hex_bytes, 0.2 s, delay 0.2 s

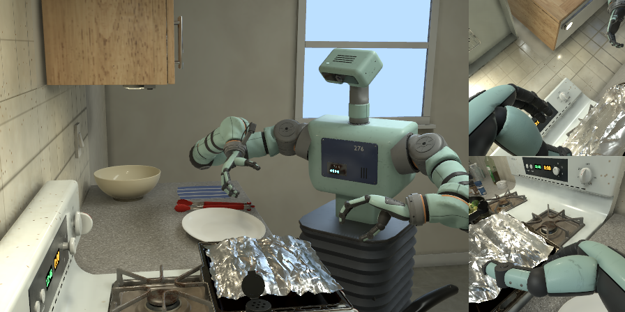R 32 372 1375, 57 66 -48, -78 27 -56, 53, tips 70 7 87, 18 73 105, 3 73 105. L 252 367 1038, -66 74 12, 73 68 -13, 45, tips 12 -10 105, 18 -68 105, 3 -68 105. Camera 562, 0 20 98, 100 -1 0

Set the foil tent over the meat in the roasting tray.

done
